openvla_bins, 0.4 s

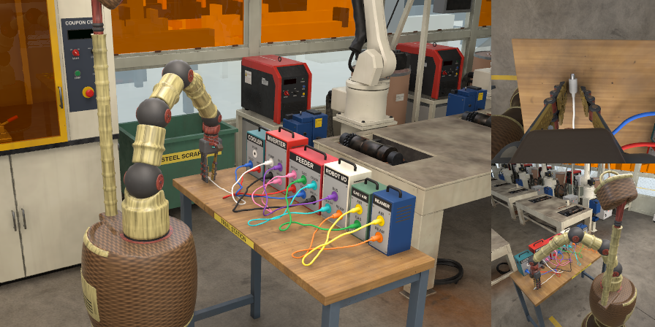R -162 57 2622, -6 92 38, 83 -16 54, 29. Base. Camera 958, 1 -94 -34

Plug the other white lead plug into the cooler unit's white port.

128 129 128 128 128 128 0 128 128 128
